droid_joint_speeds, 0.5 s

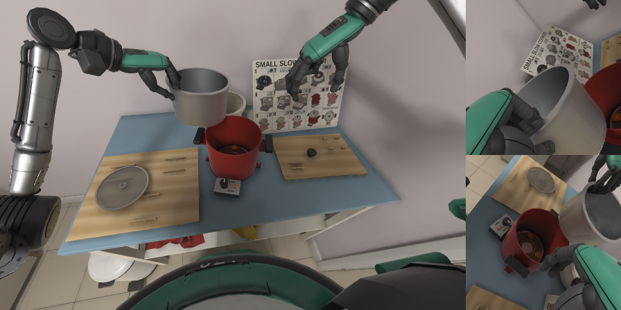R joints 76 62 -45 102 105 -102 -37, 424 -265 317, -4 -20 -98, 17 96 -21, 75, tips 15 2 124, 24 92 125, 6 92 125, -10 40 66, -21 39 59. L joints 50 28 -20 104 70 -84 -19, 518 85 278, 15 -23 -96, -47 84 -27, 0, tips 16 -41 123, 21 -53 125, 4 -53 124, -12 -57 120, -27 -68 109. Torso joints 314. Base. Head -9 48. Camera 103 -12 514, 61 -10 -79, -16 -99 1

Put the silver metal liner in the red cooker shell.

[0.00, 0.00, 0.00, 0.00, 0.00, 0.00, 0.00, 0.22, 0.000, 0.000, 0.000, 0.000, 0.000, 0.000, 0.000, 0.000, 0.000, 0.000, 0.000, 0.000, 0.000, 0.000, 0.000, 0.04, -0.13, -0.27, 0.52, -0.27, -0.14, 0.63, 1.00, 0.000, 0.000, 0.000, 0.000, 0.000, 0.000, 0.000, 0.000, 0.000, 0.000, 0.000, 0.000, 0.000, 0.000, 0.000, 0.000, 0.000, 0.000, 0.000, 0.00, 0.00]
